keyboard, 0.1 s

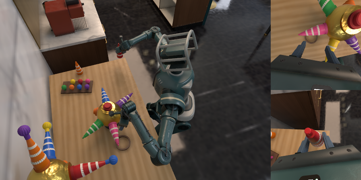R -156 1157 1269, -34 77 54, 84 -1 55, 43. L -94 1066 516, -25 97 3, 12 0 99, 66. Base. Camera 1334, -1 81 59, 100 1 0

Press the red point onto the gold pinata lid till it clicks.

R> r23 s6 q3 l1 x4
